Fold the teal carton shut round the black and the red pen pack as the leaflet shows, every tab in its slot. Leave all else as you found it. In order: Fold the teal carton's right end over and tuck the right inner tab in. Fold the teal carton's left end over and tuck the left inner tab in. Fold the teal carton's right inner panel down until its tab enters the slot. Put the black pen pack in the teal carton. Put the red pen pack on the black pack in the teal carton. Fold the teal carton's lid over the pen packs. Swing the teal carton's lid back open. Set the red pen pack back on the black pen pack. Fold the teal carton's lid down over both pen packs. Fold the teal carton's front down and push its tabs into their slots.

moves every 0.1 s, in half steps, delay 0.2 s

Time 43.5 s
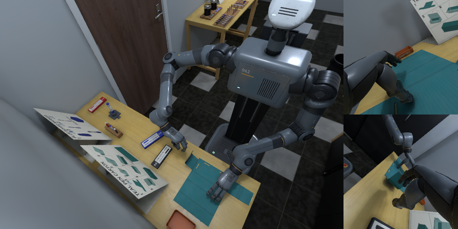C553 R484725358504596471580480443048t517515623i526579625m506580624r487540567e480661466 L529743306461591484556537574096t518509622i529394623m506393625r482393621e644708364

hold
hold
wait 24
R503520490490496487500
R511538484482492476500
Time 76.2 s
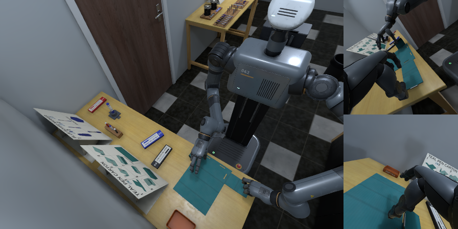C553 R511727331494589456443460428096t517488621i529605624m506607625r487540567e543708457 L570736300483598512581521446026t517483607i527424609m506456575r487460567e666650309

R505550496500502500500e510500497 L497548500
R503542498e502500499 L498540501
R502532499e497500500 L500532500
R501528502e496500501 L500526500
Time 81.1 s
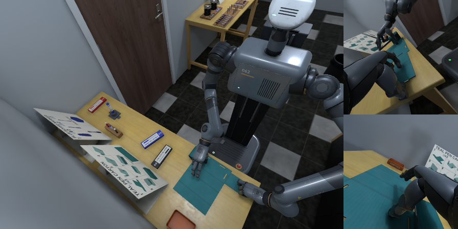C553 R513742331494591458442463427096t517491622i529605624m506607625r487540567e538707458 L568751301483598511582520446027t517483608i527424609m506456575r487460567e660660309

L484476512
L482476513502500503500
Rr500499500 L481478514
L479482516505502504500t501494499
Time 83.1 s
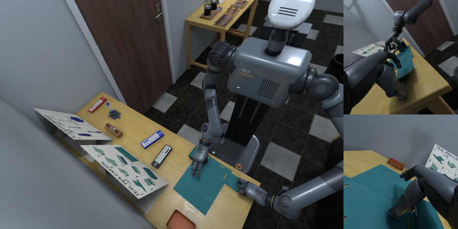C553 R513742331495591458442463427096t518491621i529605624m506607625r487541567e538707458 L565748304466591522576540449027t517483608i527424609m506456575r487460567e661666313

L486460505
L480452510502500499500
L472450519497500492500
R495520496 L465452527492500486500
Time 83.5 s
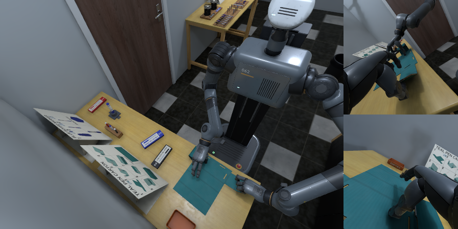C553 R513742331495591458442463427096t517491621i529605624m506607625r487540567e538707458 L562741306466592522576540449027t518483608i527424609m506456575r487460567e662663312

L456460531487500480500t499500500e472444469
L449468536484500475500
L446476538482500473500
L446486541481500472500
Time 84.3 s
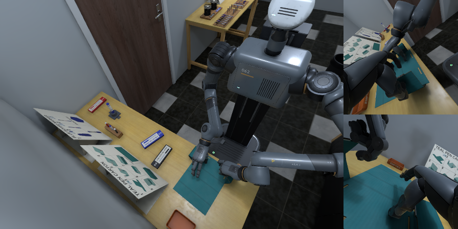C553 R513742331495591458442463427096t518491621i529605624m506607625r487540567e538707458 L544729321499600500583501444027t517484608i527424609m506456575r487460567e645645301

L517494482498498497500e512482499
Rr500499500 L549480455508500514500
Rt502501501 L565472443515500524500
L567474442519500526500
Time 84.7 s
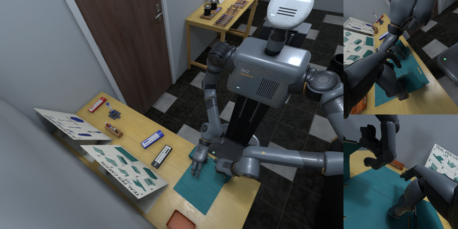C553 R513742331495591458442463427096t518491621i529605624m506607625r487541567e538707458 L543728321508599494583490445026t517483608i527424609m506456575r487460567e637643300

L562476446519500526500
L554476452518500524500
L532486469512502516500
L509496486t500501500
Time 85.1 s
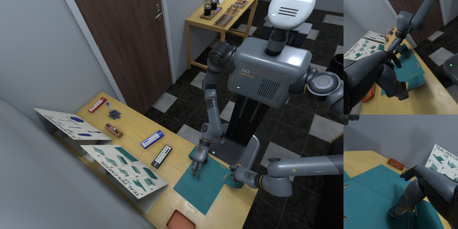C553 R513742331495591458442463427096t517491622i529605624m506607625r487540567e538707458 L557722310489599506583513445026t517483608i527424609m506456575r487460567e657639304

R495520496
hold
hold
Rt503501500
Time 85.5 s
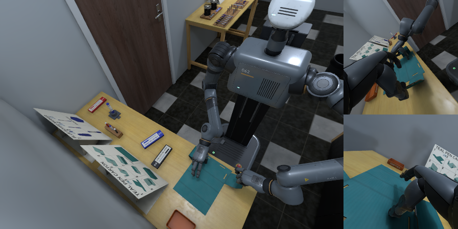C553 R513742331495591458442463427096t517491622i529605624m506607625r487540567e538707458 L560720308484598510581519445027t517484608i527424609m506456575r487460567e663640306

L499504496
L498506494
Rr500501500 L498504494
R496520495
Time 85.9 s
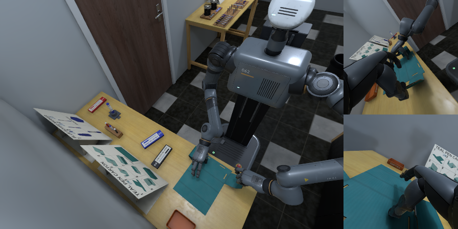C553 R513742331495591458442463427096t518491622i529605624m506607625r487540567e538707458 L560720307484598510581519445027t517484608i527424609m506456575r487460567e663640306

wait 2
Rr500499500
Lt500501502i500497504m500500502
Lt500506510i501489512m500498517
Lt499517514i502479514m500481538
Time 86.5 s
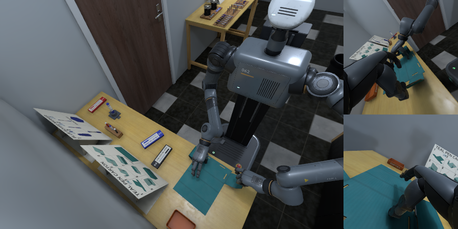C553 R513742331495591458442463427096t517491621i529605624m506607625r487541567e538707458 L560720307484598510581519445027t517484608i527424609m506456575r487460567e662640306

Lt500524511i502478509m500448544
Lt500521504i501484502m500446529
Lm500460509
Lm500482500
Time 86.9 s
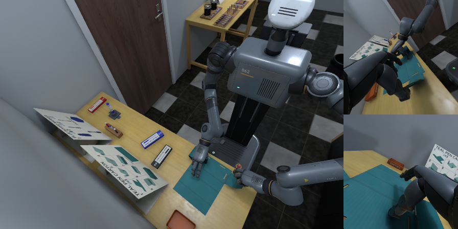C553 R513742331495591458442463427096t517491621i529605624m506607625r487540567e538707458 L560720307484598510581519445066t517501622i528402624m506435616r487460567e662640306

Li500499500m500492499
Rr500501500 Lt500501500i500499500
hold
hold
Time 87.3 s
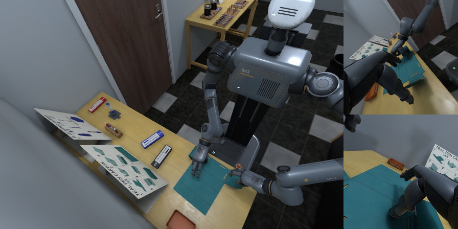C553 R513742331495591458442463427096t517491621i529605624m506607625r487540567e538707458 L560720307484598510581519445096t517512622i529394623m506394625r487460567e662640306

hold
Rr500499500
hold
hold
hold
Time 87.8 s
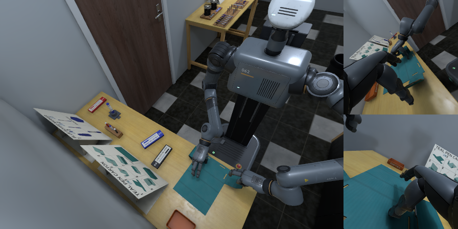C553 R513742331495591458442463427096t517491621i529605624m506607625r487541567e538707458 L560720307484598510581519445096t517513622i529394623m506393624r487460567e662640306

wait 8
Rr500501500
hold
hold
hold
Rr500499500
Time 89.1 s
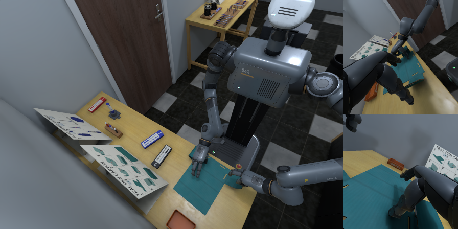C553 R513742331495591458442463427096t517491621i529605624m506607625r487541567e538707458 L560720307484598510581519445096t517513622i529394623m506393624r487460567e662640306

hold
hold
hold
hold
hold
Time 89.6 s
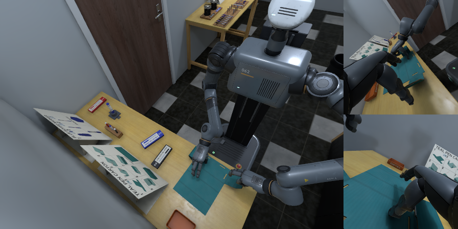C553 R513742331495591458442463427096t517491621i529605624m506607625r487540567e538707458 L560720307484598510581519445096t517513622i529394623m506393624r487460567e662640306

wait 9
L497516490506502495500t500493502i500505501m500505500
Rr500501500 L498532481511504492500t500487502i499510501m500511500
L497538480512504493500t500486501i499511501m500512500
L496538481512504493500i499512500m500512500
Rr500499500 L493542488510504493500i499512500m500512500e466524491
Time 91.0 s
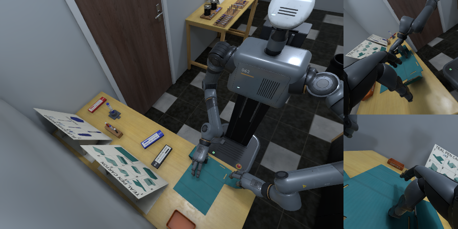C553 R513742331495591458442463427096t517491621i529605624m506607625r487540567e538707458 L560723306487598514581519445091t517507623i528400625m506399624r487460567e660643305

Rr500499500 L490544493506504495500i499511500m500512500
L487542500503502498500t500498498i499512500m500512500
L486538505t500492500i499512500m500512500
L490524503t500488500i499512500m500512500
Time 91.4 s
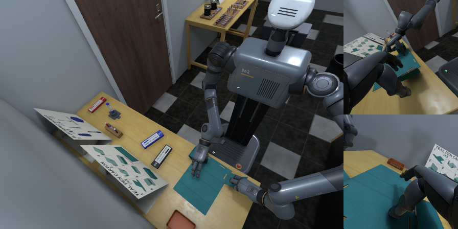C553 R513742331495591458442463427096t517491621i529605624m506607625r487540567e538708458 L559733304492597522580519443063t517497624i527417625m506417624r487460567e653649304

Lt500488500i499512500m500512500
Lt500489500i499506500m500511500
Lt500490500i499506500m500505500
Lt500489500m500503500
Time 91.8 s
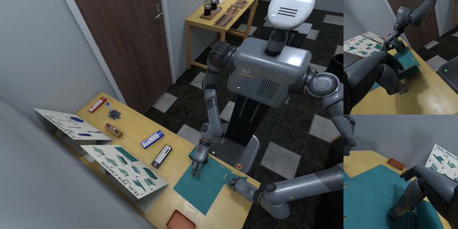C553 R513742331495591458442463427096t517491621i529605624m506607625r487540567e538707458 L557737305492597522580519443038t517485624i526431625m506430625r487460567e650652304

L498502497502500499500t500498500i500502500
Lt500494498i500505498m500505498r500500498
Lt500498500i500501500m500501500r500500499
Lt500496500
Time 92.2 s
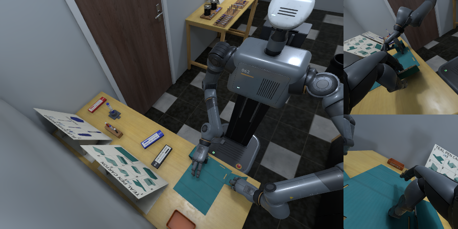C553 R513742331495591458442463427096t517491621i529605624m506607625r487540567e538707458 L558737305493597522580519443022t517474624i525436625m506436625r487460567e650652304

Lt500497501r500500501
Rt504500501 Lt500493499i500503499m500503499r500500499
Lt500499500i500500499m500499500r500500501
Li500499500m500499500
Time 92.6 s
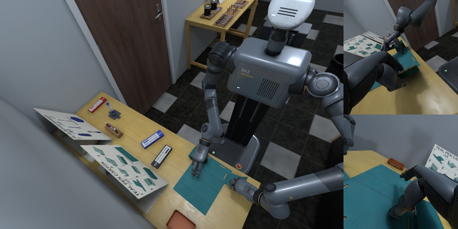C553 R513742331495591458442463427096t517491621i529605624m506607625r487540567e538707458 L557737305493597522580519443016t517470624i525437625m506438625r487460566e650652304

Lr500500501
Rt504501500
hold
L499504498
L499514496505498506500
L501528492512496516500
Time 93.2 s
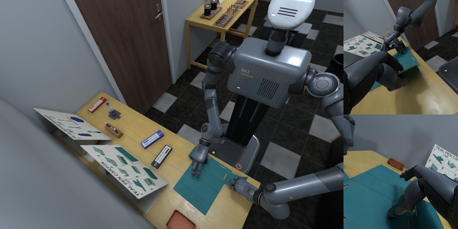C553 R513742331495591458442463427096t517491622i529605624m506607625r487540567e538708458 L557737305493597522580519443016t517469624i525437625m506437624r487460567e650652304

L504532492514496519500
L502528493514498519500
L498522497510498513500
L491514502501500502500
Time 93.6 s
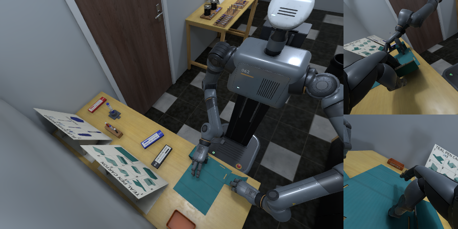C553 R513742331495591458442463427096t518491622i529605624m506607625r487540567e538707458 L558740305485595527579528446016t517470624i525437625m506437624r487460567e651659306

L486506505494502492500
L484500509491502484500
L486498508486502478500e481462482
L489498506481504474500e473452478
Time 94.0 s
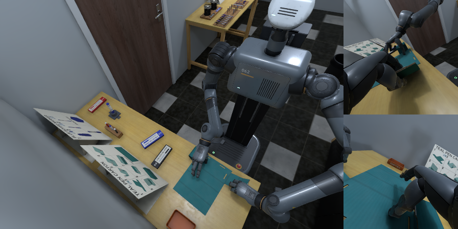C553 R513742331495591458442463427096t518491622i529605624m506607625r487540567e538707458 L556744305480593530578534447016t517470624i525437625m506437624r487460567e650662307

L491500504478506471500t500499500
L491502504478506471500
L491504504480504470500
L491504504480504470500t500497499
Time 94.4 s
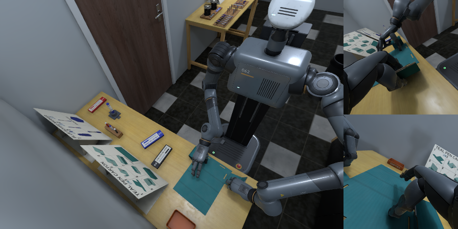C553 R513742331495591458442463427096t518491622i529605624m506607625r487540567e538707458 L555743307499598518581511442017t517471624i525437625m506437624r487460567e645653302

L494506505479506468500t500495499m500499502
L494506505479506468500
L490508507480504470500t500493499
L486510511481504472500e437486500
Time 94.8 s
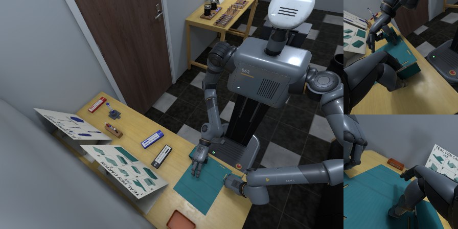C553 R513742331495591458442463427096t518491622i529605624m506607625r487540567e538707458 L554742308521598501578484439019t517473624i525437625m506438623r487460567e635646300

L489510508487504480500t500492498m500496503
Rt503500500 Lm500494503
Lt500491498m500493503
Lt500491498
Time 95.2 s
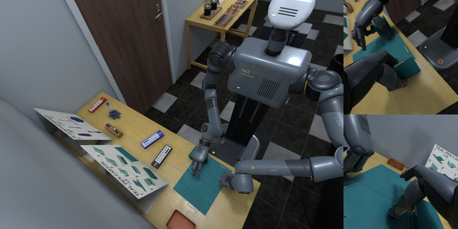C553 R513742331495591458442463427096t518491622i529605624m506607625r487540567e538707458 L552743309538592487571462441017t516473624i525437625m506441623r487460567e624643300

R495520496 L496506501t501491498m500492504
L497504500t501493498i500498500m500489504
L505490494506500508500t501499498i501492500m500482503
L513472488512498516500t501507498i501487500m500474502
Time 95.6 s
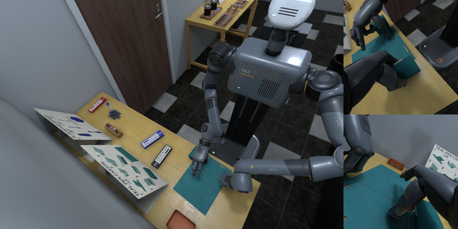C553 R513742331495591458442463427096t517491621i529605624m506607625r487540567e538707458 L552743309539591487571461441016t516471624i525437625m506440623r487460567e624643300

Rt503501501 L515452486518496521500t500514499i501487500m500475500
L510436487522494526500t500514501m500493499
R498520497 L516430488516496531500m500505499
R498520497 L529432485508498534500m500508499e591468514
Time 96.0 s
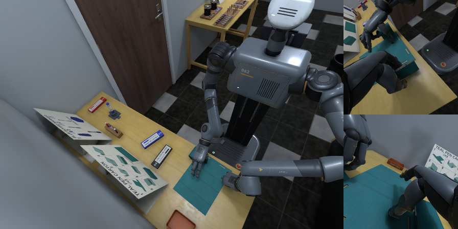C553 R513742331495591458442463427096t518491621i529605624m506607625r487540567e538708458 L554736308529596494575474439040t517477622i526425625m506415626r487460567e633641299

Rt502501500 L553456477500498540500m500505499e608470526
L571486469495500546500e616482540
L575514471495502549500
L565530476495504546500
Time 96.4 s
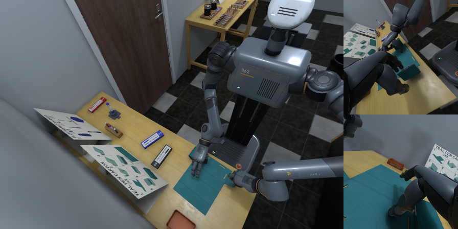C553 R513742331495591458442463427096t518491622i529605624m506607625r487540567e538707458 L558723306506600501580495440049t517485623i526421625m506420625r487460567e654634302

L538526484496504528500
hold
hold
R493520498
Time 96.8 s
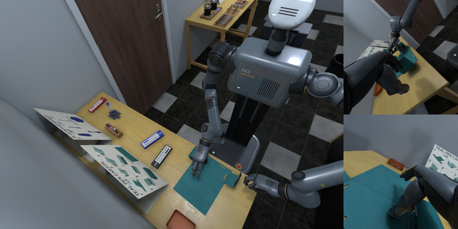C553 R513742331495591458442463427096t517491622i529605624m506607625r487540567e538707458 L573726300471596496576520438048t517486623i526421625m506421624r487460567e671636311

hold
hold
R496520495 L499502496
hold
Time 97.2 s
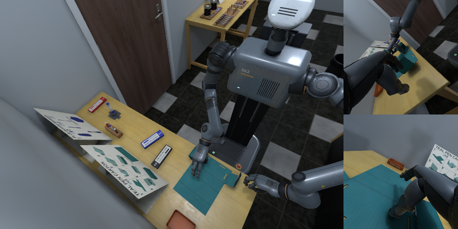C553 R513742331495591458442463428096t518491622i529605624m506607625r487540567e538707458 L573726300471596496576520438048t517486623i526421625m506421624r487460567e671636311

hold
hold
hold
hold
Rt503500501
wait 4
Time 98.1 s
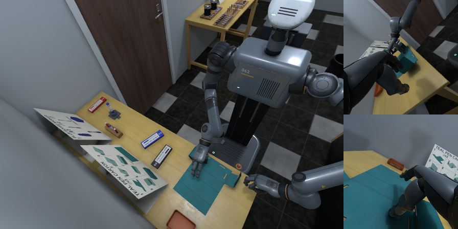C553 R513742331495591458442463427096t517491622i529605624m506607625r487540567e538707458 L573726300471596496576520438048t517486623i526421625m506421624r487460567e671636311

hold
hold
Rt504501500
hold
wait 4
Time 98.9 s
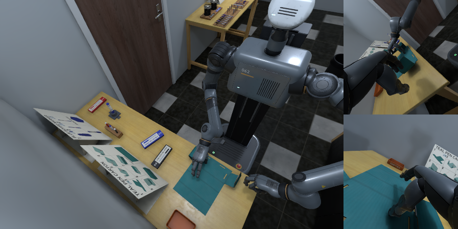C553 R513742331495591458442463427096t517491622i529605624m506607625r487540567e538707458 L573726300471596496576520438048t517486623i526421625m506421624r487460567e671636311

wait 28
L492520506510502513500
Rr500501500 L482536516518504524500
L470536523518504524500
L457528530514504519500e490574507
L451528535510502513500e486570508
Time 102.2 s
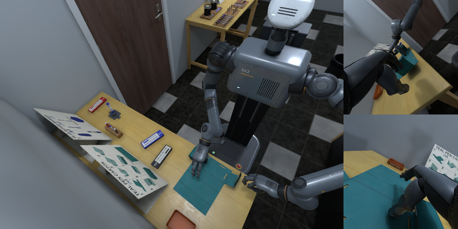C553 R513742331495591458442463427096t518491622i529605624m506607625r487540567e538707458 L572728302466594501574527438048t517486623i526421625m506421624r487460567e671642311

Rr500499500 L452532536
L454530532500500500500
L462530526496500495500
L470528520490496487500
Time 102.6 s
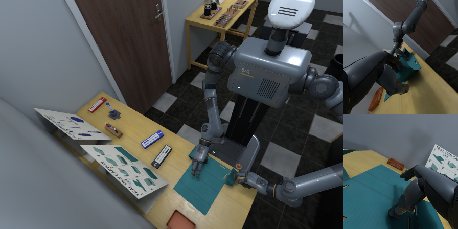C553 R513742331495591458442463427096t518491622i529605624m506607625r487541567e538707458 L561735311454588510568542440048t517486623i526421625m506421624r487460567e667656312

L475522514488496484500
L486512505493498490500
L494504499498498497500
hold
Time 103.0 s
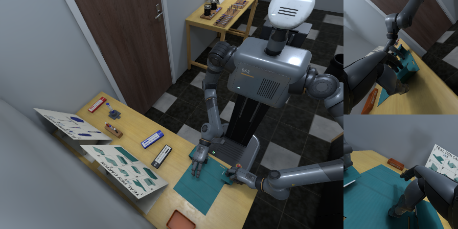C553 R513742331495591458442463427096t518491622i529605624m506607625r487540567e538707458 L554741316461592504571534439048t517486623i526421625m506421624r487460567e661656308

hold
hold
Rt503501500
hold
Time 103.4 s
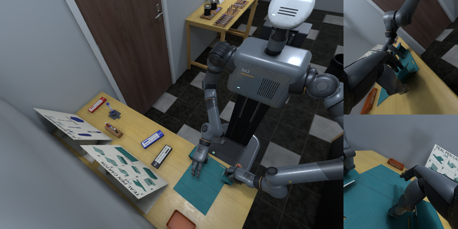C553 R513742331495591458442463427096t518491622i529605624m506607625r487540567e538707458 L554741316462592503572532439048t517486623i526421625m506421624r487460567e660655308

hold
hold
L490508503496498491500t500496500m500504500
L483512508490496483500t500490500m500510500
L483512508488496484500t500489500m500512500
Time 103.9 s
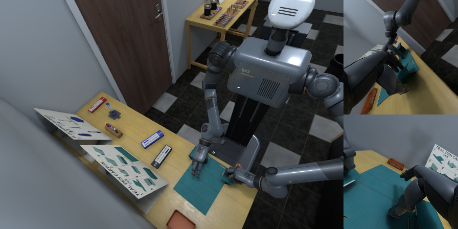C553 R513742331495591458442463427096t518491621i529605624m506607625r487540567e538707458 L554741316462592503572532439048t517486623i526421625m506421624r487460567e660655308

L488510504490496487500t500493500m500501500
L489512496490496487500t500500499i500503500m500498500r500500499e456458481
L489510496492496489500t500498499i500504500m500499499r500500497e458464484
L487504512493498488500t500499499e479498496
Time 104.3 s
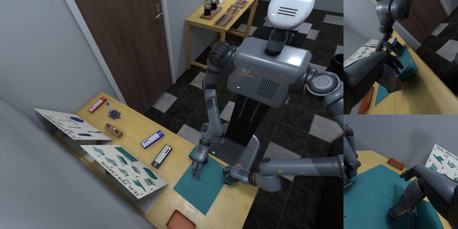C553 R513742331495591458442463427096t518491621i529605624m506607625r487540567e538707458 L551743318472596495577519439034t517476624i526421625m506430625r487460567e650645302

L483500518490498483500t500497500i500504500m500504500r500500497e512544509
L484502509486494481500t501496500i500504500m500504500r500500497e518564514
L482502506486492481500t501493499i500504499m500504499r500500497e500550510
L481502504491494484500t501491498i500504499m500505499r500500497
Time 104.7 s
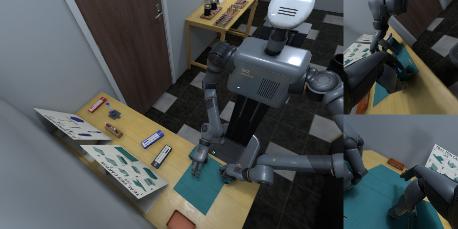C553 R513742331495591458442463427096t518491621i529605624m506607625r487540567e538707458 L549744319481598489579508439033t517476623i526425625m506428624r487460564e646645301

L487502502498498491500t501490498i500504499r500499498
L492502499506500495500t501488498i500504500r500499498
R495520496 L495502496512500496500t501487497m500504499r500499498
Rt503500501 L497502492514500495500r500499498
